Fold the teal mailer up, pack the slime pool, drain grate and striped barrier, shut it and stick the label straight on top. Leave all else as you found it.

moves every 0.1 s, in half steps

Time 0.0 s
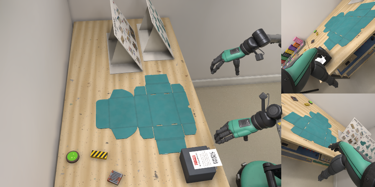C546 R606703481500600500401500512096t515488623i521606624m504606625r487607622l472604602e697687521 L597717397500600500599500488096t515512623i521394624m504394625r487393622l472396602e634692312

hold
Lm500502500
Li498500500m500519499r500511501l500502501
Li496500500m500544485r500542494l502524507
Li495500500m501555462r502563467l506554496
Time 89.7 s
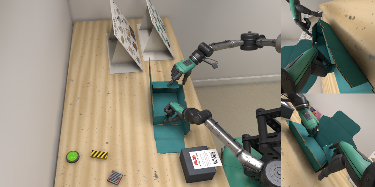C546 R550726484465592481422460452070t515490623i515606623m506543575r490540566l479539560e657707549 L534738436433574499508506401000t516462624i517450625m506455562r490457556l478459551e618700346

R512500488499532494500i500497501
R509500487501530497500i500496501e497512490
R504500491500520500500i500496501
R502500495500508500500i500495502
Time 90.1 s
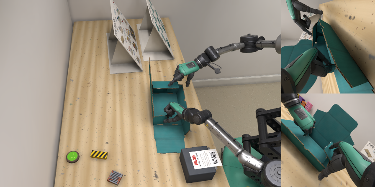C546 R552726482464593487413462469069t515490623i515604624m506543575r490540566l479539560e657710547 L534738436433574499508507401000t516462624i517450625m506455562r490457556l478459551e618700346

Ri500494502
Ri501492502
Ri501493502
Ri501494501
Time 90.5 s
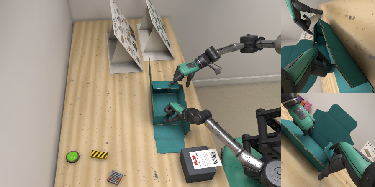C546 R553726482464593488413462469066t515490623i515599625m506543575r490540566l479539560e657710547 L534738436433574499508506401000t516462624i517450625m506455562r490457556l478459551e618700346

Ri500495501
R498502501i500495501
Ri500496501
Ri500496501
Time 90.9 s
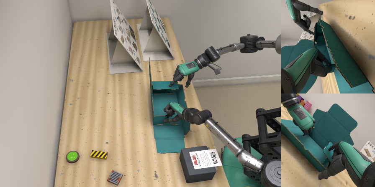C546 R552726482464593487413462469064t515490624i515595626m506543575r490540566l479539560e657710547 L534738436433574499508506401000t516462624i517450625m506455562r490457556l478459551e618700346

hold
hold
hold
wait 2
R495498498t500508501i500496500
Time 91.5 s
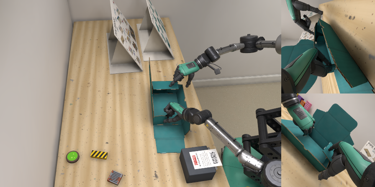C546 R552726482464593487413462469064t515490623i515594627m506543575r490540566l479539560e657710547 L534738436433574499508506401000t516462624i517450625m506455562r490457556l478459551e618700346

R491496496t500514501i500493499
R491498496499498503500t500515501i500493499
R495502498498496505500t500512500i500492499
R496504502496494506500t499511500i500490500
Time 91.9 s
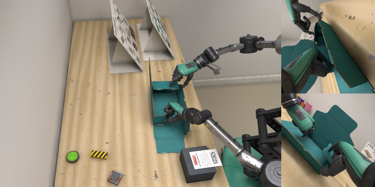C546 R551726481462592486414460468044t515506625i515587625m506543575r490540566l479539560e656710546 L534738436433574499508506401000t516462624i517450625m506455562r490457556l478459551e618700346

R496504502496492506500t499497500i500488500
R496504500497492508500i500488500
R496504500497494508500i500488500
R496504500496494506500t500504500i500499500
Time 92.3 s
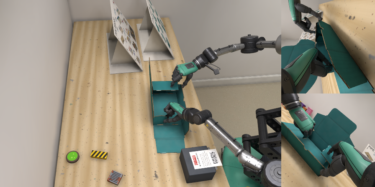C546 R550726481458589482418454465042t515502625i514575626m506543574r490540566l479539560e658711547 L534738436433574499508507401000t516462624i517450625m506455562r490457556l478459551e618700346

R496502500496494506500t501512500i501495499m500500498r500500498l500500498
R497502499496494506500t501518499i502491498m500500497r500500497l501500497
R496502500497494508500m500500497r500500497
R496502500497492508500t500514498i501488498m500500497r500500497l501501497
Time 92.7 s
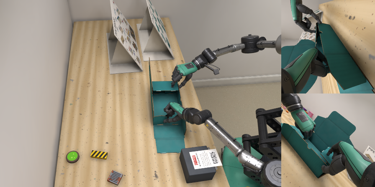C546 R549726481454586478423449462024t516517624i516569624m506543571r490540563l479539557e659711548 L534738436433574499508506401000t516462624i517450625m506455562r490457556l478459551e618700346

R497502499497492508500t500508499i500493499m500500497r500500497
R499502498t500504500i500496500m500500497r500500497l500500498
R501502497498496501500t500504500i500497500m500500497r500501498l500500498
R503502496t500504500i500496500m500501498
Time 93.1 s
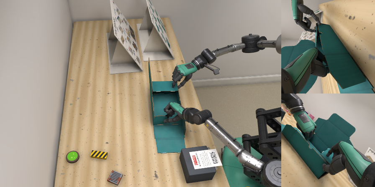C546 R549727481453584475426446460018t516521624i516565624m506543568r490541560l479540554e660711548 L534738436433574499508506401000t516462624i517450625m506455562r490457556l478459551e618700346

R503502496501498497500t500505499i500495499
R504502496t500505499i500495499r500501499 Lt506482494i504520491
R504502498502498499500t499502500i500497500m500500499
R504502498502496499500
